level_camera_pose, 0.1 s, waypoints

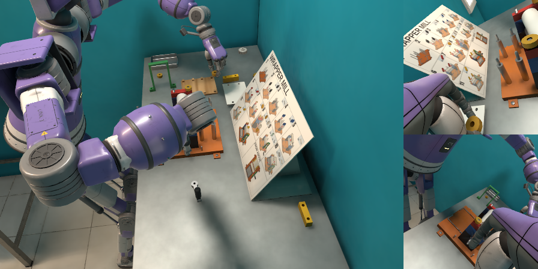R -96 646 602, 0 100 0, -35 0 94, 26, tips 15 19 124, 15 75 125, 7 43 74, -10 40 66. L 0 755 1086, 0 100 0, -57 0 82, 10, tips 15 -28 124, 16 -62 126, 7 -45 63, -11 -44 55. Base. Camera 878, -5 71 70, 100 7 0
R476661401500600500465500594026t500500500i500500500m500500500r500500500 L500689521500600500443500582010t500500500i500500500m500500500r500500500 B500500500

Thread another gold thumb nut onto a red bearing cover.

Ri500499500r500501499 L492680495500600500464500593000t504482495i502517494
